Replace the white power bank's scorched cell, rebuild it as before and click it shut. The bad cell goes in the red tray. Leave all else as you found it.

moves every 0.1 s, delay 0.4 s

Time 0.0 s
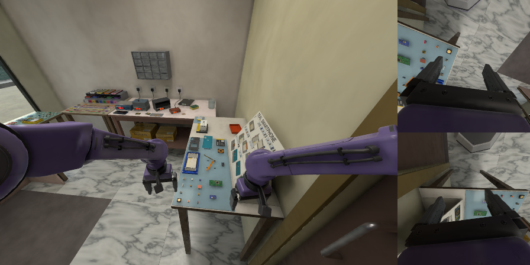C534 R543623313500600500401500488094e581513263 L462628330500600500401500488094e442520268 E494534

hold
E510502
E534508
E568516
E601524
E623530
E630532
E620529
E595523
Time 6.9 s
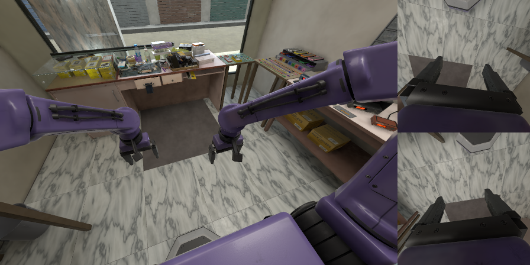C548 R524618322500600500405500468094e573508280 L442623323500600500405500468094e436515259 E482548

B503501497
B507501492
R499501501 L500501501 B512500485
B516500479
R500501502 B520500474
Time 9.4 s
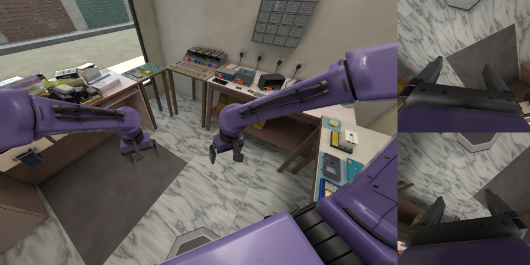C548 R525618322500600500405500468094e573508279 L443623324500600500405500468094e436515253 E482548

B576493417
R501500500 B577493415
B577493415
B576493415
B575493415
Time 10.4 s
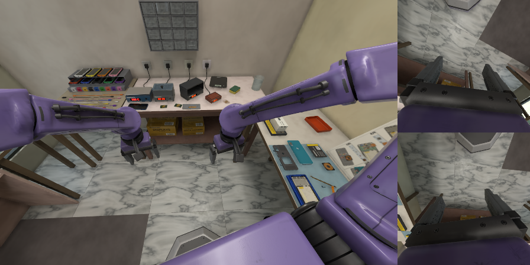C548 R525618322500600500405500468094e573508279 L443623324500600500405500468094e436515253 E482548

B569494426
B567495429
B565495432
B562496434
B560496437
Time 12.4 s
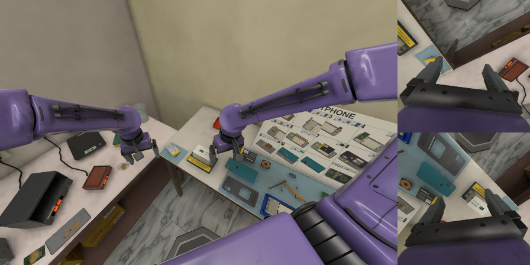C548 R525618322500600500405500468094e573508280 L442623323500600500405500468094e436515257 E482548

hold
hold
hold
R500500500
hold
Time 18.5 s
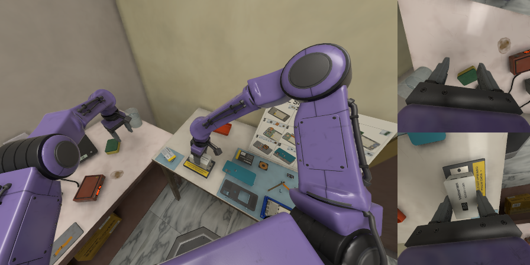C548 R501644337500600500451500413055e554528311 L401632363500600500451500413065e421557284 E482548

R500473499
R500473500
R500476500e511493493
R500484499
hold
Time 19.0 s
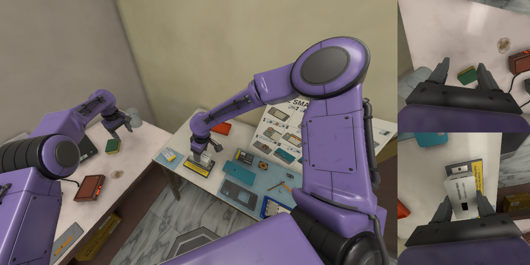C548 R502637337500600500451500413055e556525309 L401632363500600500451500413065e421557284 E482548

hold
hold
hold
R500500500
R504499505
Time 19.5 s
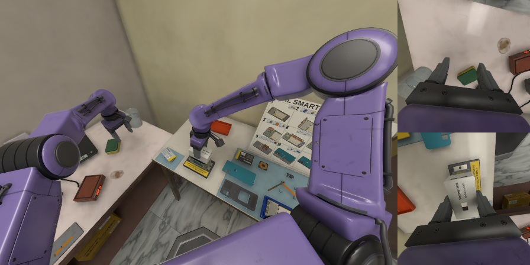C548 R501629337500600500451500413055e560522306 L401632363500600500451500413065e421558284 E482548

R510499514
R519499527
R528499540
R536503549
R539509553
R538518551e518526517
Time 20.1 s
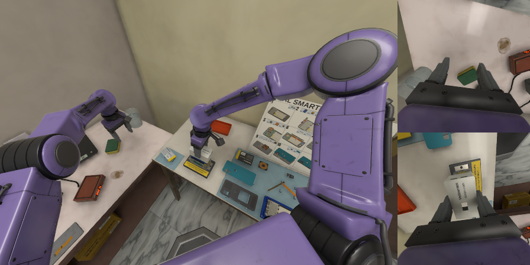C548 R503629339500600500451500413055e561523307 L401632363500600500451500413065e421558284 E482548

R534524546
R527530536
R518535524
R509536513
R503533506
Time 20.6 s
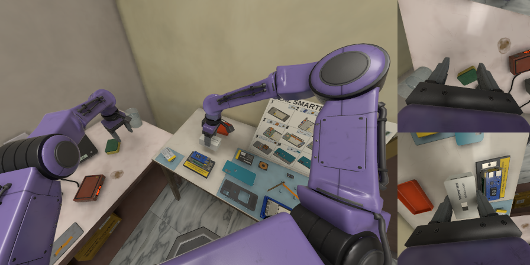C548 R515631357499600500451499413055e568529311 L401632363500600500451500413065e421557284 E482548

R501526501
R500518500
R500511500500500500519
hold
hold
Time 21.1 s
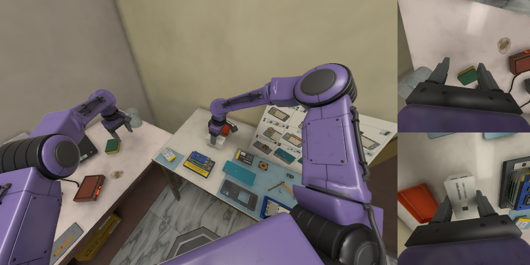C548 R522644367500600500451500413055e569539318 L401632363500600500451500413065e421557284 E482548

hold
R500500499
hold
hold
hold
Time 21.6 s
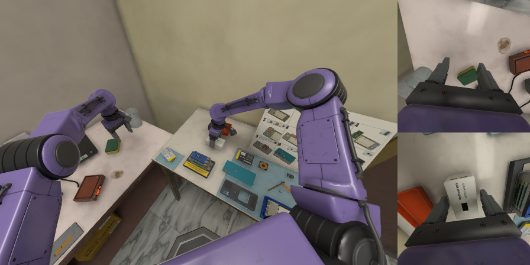C548 R522649367500600500451500413074e567542319 L401632363500600500451500413065e421557284 E482548

R500494500 L510500497
R500486500 L522500494
R500477500 L539500490
R501471499e509487491 L552500487
R501471499e509488491 L560500484
R500475500e508491493 L564500483
R500484500 L565500483e530475492
R499492500 L565501483499500500500e522480492
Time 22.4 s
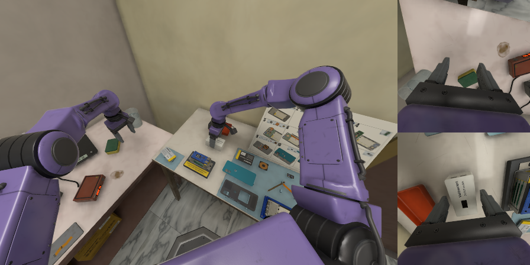C548 R522646367500600500451500413074e568540318 L407632362500600500451501413065e424553283 E482548

R500497500 L565501483e514484492
L566501483e509487493
L566500483e509490495
L566500483e509493496
L566500483e509498499
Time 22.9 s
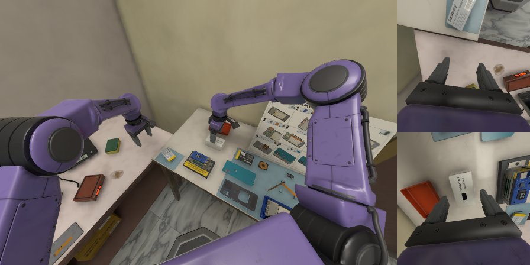C548 R522637367500600500451500413074e571536315 L432632356500600501452500413065e436541280 E482548

L566501483e508502501
L566500483e507505503
L566501483e508509505
L565501483e509513507
L563501483e510516508
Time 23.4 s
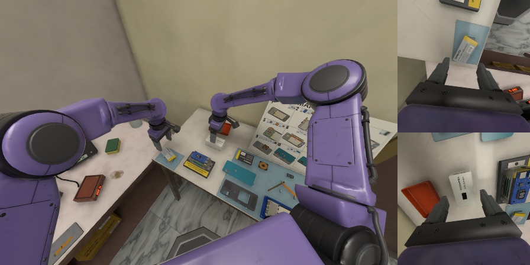C548 R522636367500600500451500413074e571536315 L459633349500600500451500413065e441537279 E482548

L558503483e510517508
L551505483e510518508
L539507485e507517507
L528507488e502515506
L516505492
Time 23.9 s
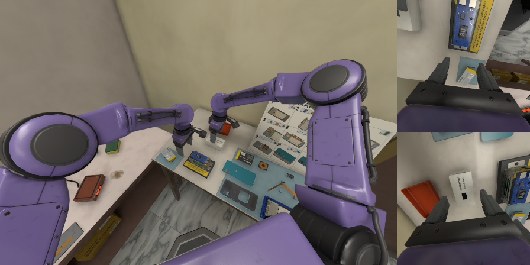C548 R522636367500600500451500413074e571536315 L485633343500600500451500413065e444540280 E482548

hold
L503501498
hold
hold
hold
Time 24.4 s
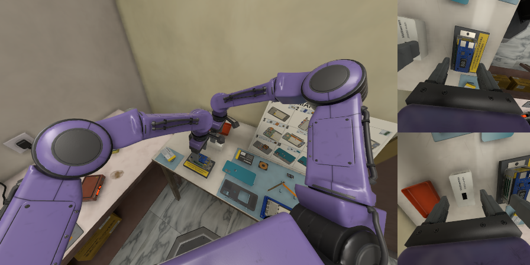C548 R522636367500600500451500413074e571536315 L501635338500600500451500413065e447547283 E482548

L499506500
L499513500e498510504
L499522500500501500500e496518507
L500528501e497522508
L500530501e499522507
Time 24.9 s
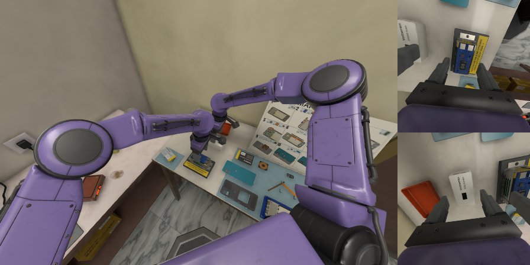C548 R522636367500600500451500413074e571536315 L502635337500600500451500413065e447547283 E482548

L500528500e499521506
L500523499e498518505
L500516499e498514504
L499509500e497508502
Le498504501
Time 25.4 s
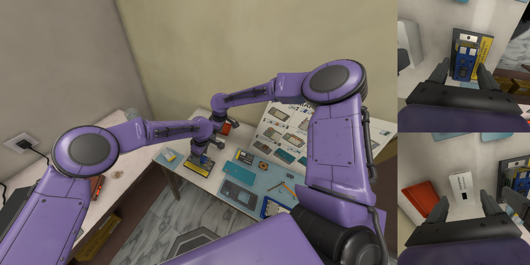C548 R523637367500600500451500413074e571536315 L501645337500600500451500413065e446553285 E482548

hold
L500501500500500500477
hold
L500500500
hold
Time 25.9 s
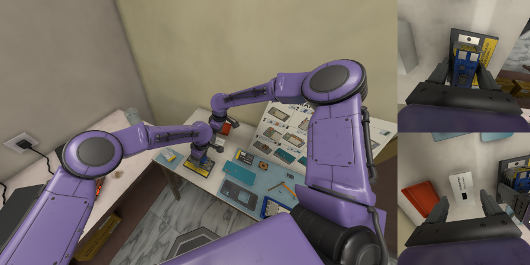C548 R523637367500600500451500413074e571536315 L501650337500600500451500413065e445558287 E482548

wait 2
L500498500
L500495500
L500489500
L500483500
L500476500
L500471500
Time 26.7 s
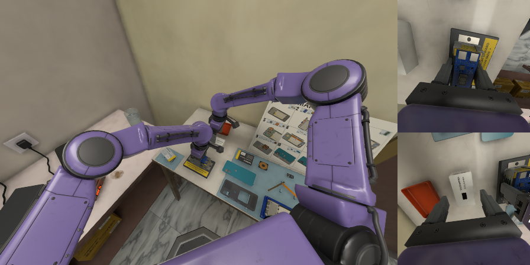C548 R522636367500600500451500413074e571536315 L501650337500600500451500413051e445559287 E482548

L496469501e492484496
L490469502e488485496
L478474505e481486496
L465481509e475490497
L454489513e469494497
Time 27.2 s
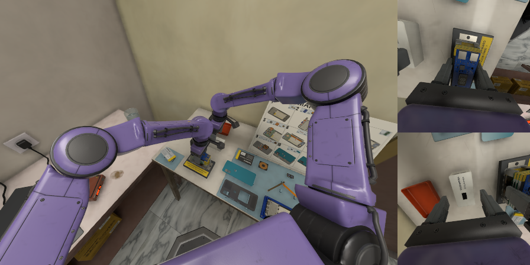C548 R522636367500600500451500413074e571536315 L501642337500600500451500413051e444554286 E482548

L447494515e466497497
L443498516e465499496
L442499516e465501495
L441498516e467503495
L442498516e468504494
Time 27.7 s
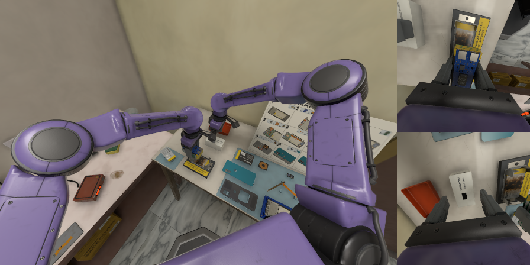C548 R522636367500600500451500413074e571536315 L490633341500600500451500413051e436549284 E482548

L442498516e471505494
L442498515e473506494
L441498515e474506493
L441498515e476508494
L441498516e479509495
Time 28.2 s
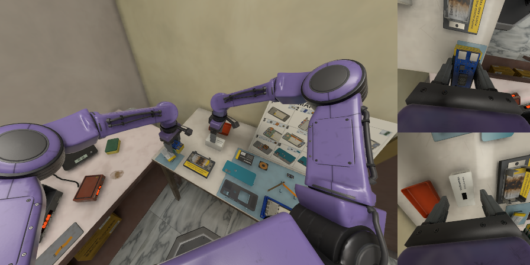C548 R523636367500600500451500413074e571536315 L466633347500600500451500413051e423550282 E482548

R499500498500500500487 L442498516e482511496
R494499491 L442498516e484512496
R487498482 L442498516
R478497469 L442498516
R471496459 L442498516
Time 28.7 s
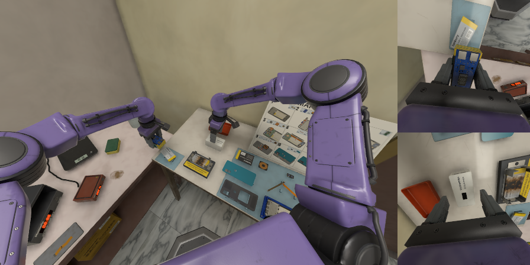C548 R523636367500600500451500413074e571536315 L443632353500600500451500413051e412553279 E482548

R466495452 L442498515
R464496449 L444498515
R467500452 L451498513
R470504457 L462498511
R477508466e482494497 L477499507
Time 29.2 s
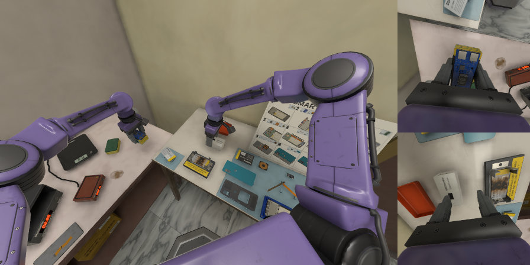C548 R515635357500600500451500413061e568532313 L419632360500600499451500413051e407558279 E482548

R484509476 L489499503
R491507486
R496504493
L500499500
hold
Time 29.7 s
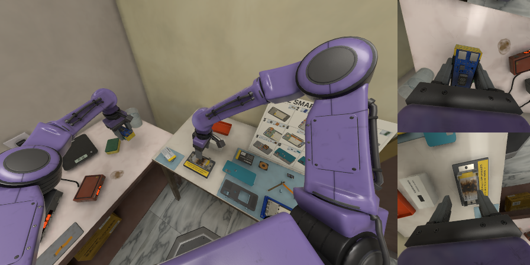C548 R503636340500600500451500413061e559526309 L403632364500600500451500413051e410566281 E482548

hold
hold
R500505500
R500511500
R500520500
R500525499
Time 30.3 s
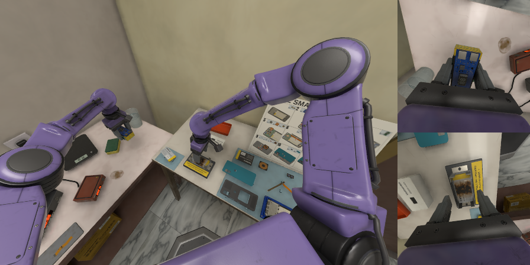C548 R502638337500600500451500413061e557526309 L402632364500600500451500413051e410566281 E482548

R500526499
R500524500
R500519500
R501514500
hold
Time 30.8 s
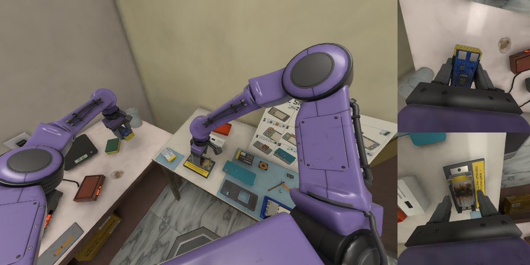C548 R501644337500600500451500413061e554528311 L402632364500600500451500413051e410566281 E482548

hold
R500501499
R500500499500500500478
hold
hold
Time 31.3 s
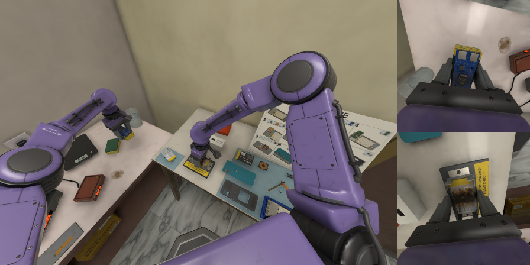C548 R502650337500600500451500413061e551532314 L402632364500600500451500413051e410566281 E482548

hold
hold
R500500500500500500492
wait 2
R500497499
R500493499
R500486499
R500480500
R500473500e514488491
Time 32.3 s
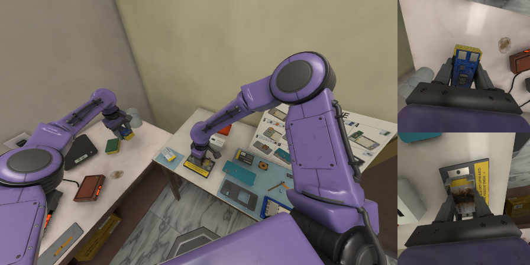C548 R501650337500600500451500413046e551532314 L402632364500600500451500413051e410566281 E482548

R501468501e517487490
R503467505500499500500e520489491
R507469512500497500500
R514478525500497500500
R521487538500497500500
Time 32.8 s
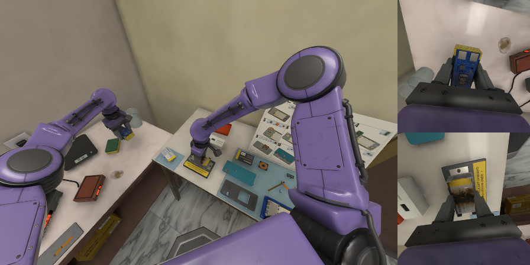C548 R501645337500600500451500413046e553529312 L402632364500600500451500413051e410566281 E482548

R528496549
R531501556
R533504559501499500500
R533504560501498500500
R534505560
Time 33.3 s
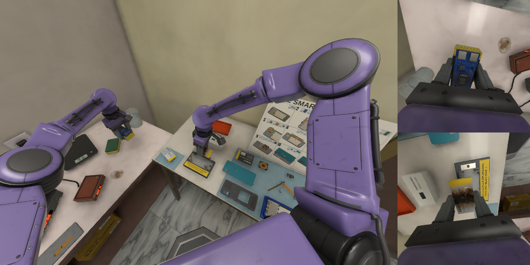C548 R505634344500600500454500411046e562527310 L402631364500600500451500413051e410566282 E482548

R534505560e507531517
R533505560501499500500e504533517
R532506559
R530510555501499500500
R527513549
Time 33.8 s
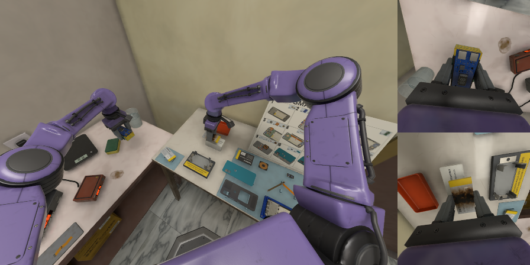C548 R517635367499600499456499410046e567536316 L402632364500600500451500413051e410566281 E482548

R521515539
R515514529
R509509517
R504505508
hold
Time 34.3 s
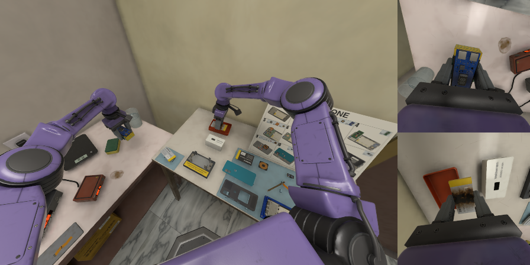C548 R530638390499600499457499410046e567550322 L402631364500600500451500413051e410566281 E482548

hold
hold
R497505506500498500500
R494511511500496499500
R494519511
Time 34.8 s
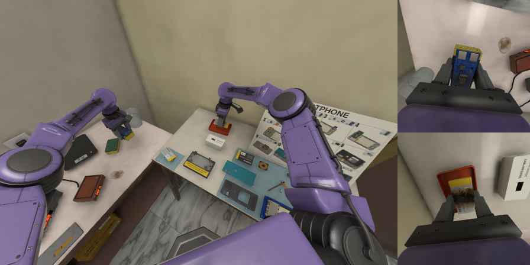C548 R534642398499600500457500410046e564557325 L402632364500600500451500413051e410566281 E482548

R496525507
R498526502500499500500
R500523500
R501517499
R500512500500500500510
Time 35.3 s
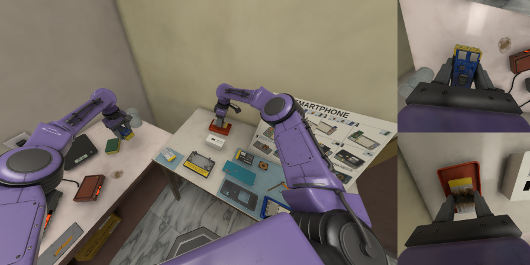C548 R532646401500600500460500408046e560562326 L402632364500600500451500413051e410566281 E482548

R500506500500500500506
R500503500
hold
hold
hold
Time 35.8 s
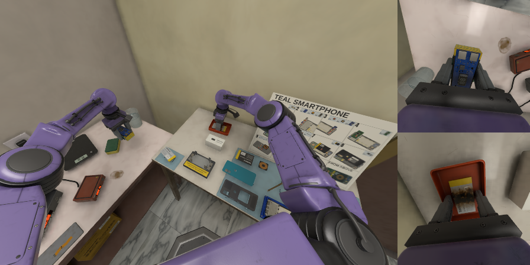C548 R532654401500600499460500408056e558568327 L402631364500600500451500413051e410566281 E482548

hold
hold
hold
R500491499
R500481499
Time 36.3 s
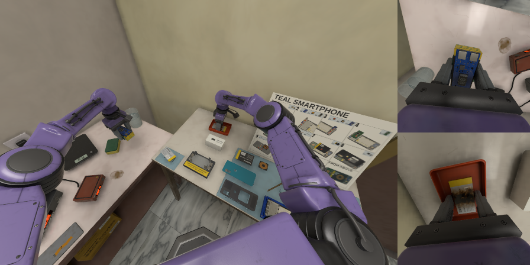C548 R532654401500600499461500408052e557569327 L402632364500600500451500413051e410566281 E482548

R500468500
R499460498
R489462491500502500500
R476469482500504501516e505469494
R461480472500507501500e500470493
R450489465500509500500e492473493
R444495461500510500500
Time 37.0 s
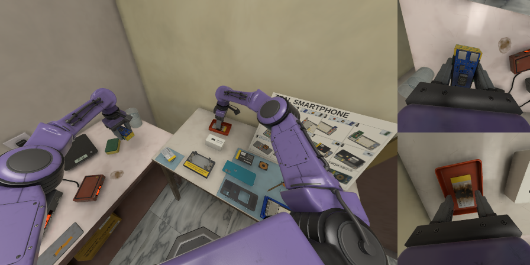C548 R532646401500600500460500408052e559563326 L402632364500600500451500413051e410566281 E482548

R442498459500510500500
R441499458500510500500
R441500458500510500500
R441499458500510500500
R441500458499510500500
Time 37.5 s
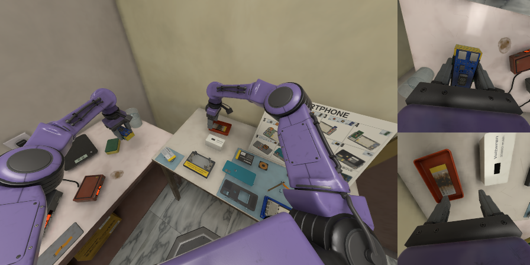C548 R517638391500600500452500412068e558551324 L402632364500600500451500413051e410566281 E482548

R441499458499510501500e466491490
R441500458500511501500e465494489
R441499458500511501500
R442500458500510500500
R445502460500508500500
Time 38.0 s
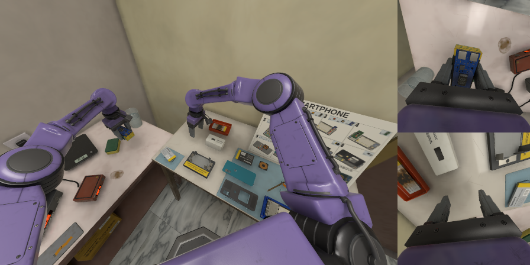C548 R493637374500600500440501420068e545544320 L402632364500600500451500413051e410566281 E482548

R448505463500507500500
R458508470
R469509477
R482506487
R491503493
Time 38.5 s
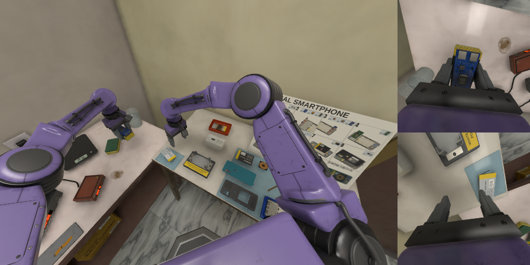C548 R470637357500600500429500429068e530542314 L402631364500600500451500413051e410566281 E482548

hold
hold
hold
R500506501
R500512501
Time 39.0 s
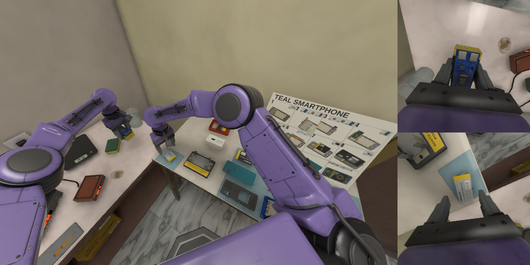C548 R458640348500600500427500432068e521544310 L402631364500600500451500413051e410566281 E482548

R500520501
R500525501
R500526501
R500524500
R500518500
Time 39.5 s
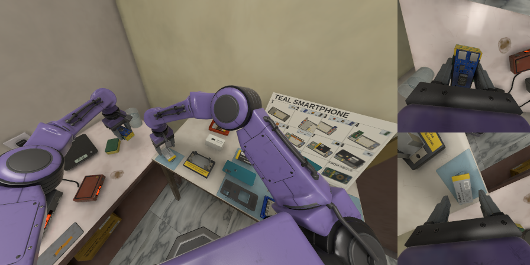C548 R457642348500600500427500432068e520545311 L402631364500600500451500413051e410566281 E482548

R501513499500500501500
hold
hold
R500501500
R500500500500500500471
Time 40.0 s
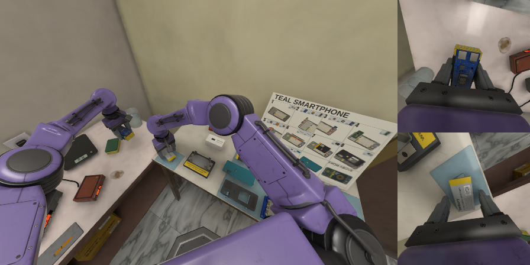C548 R457651349500600500427500432068e518551312 L402631364500600500451500413051e410566281 E482548

hold
hold
hold
hold
R500500500500500500492
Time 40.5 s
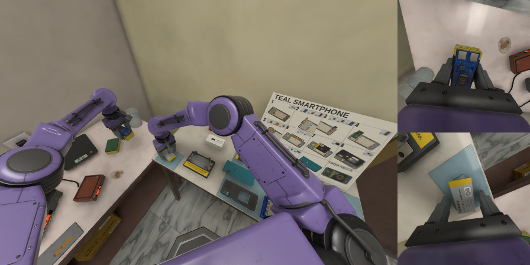C548 R457653349499600500427500432051e518552312 L402631364500600500451500413051e410566281 E482548

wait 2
R500495500
R500490500
R500479500e507488500
R501470499
R504463498500499500500
R509461497499498500500
R522467494499495501500
